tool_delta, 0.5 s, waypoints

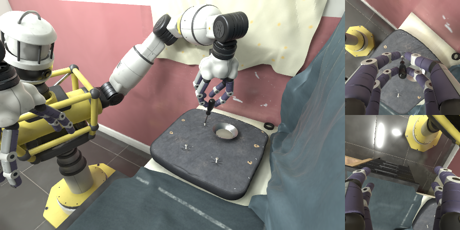R -446 454 445, 0 100 0, 24 0 97, 202, tips 29 -117 235, 29 116 235, -29 116 235, -29 -116 235. L 172 444 761, -5 96 28, 99 1 14, 11, tips 29 19 235, 29 -18 235, -29 -22 235, -29 24 235. Camera 672, 0 58 82, 100 0 0

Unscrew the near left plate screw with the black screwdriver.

R500500500i500500500m500500500r500500500 L489479504504501396501t500500500i500500500m500548474r500450474
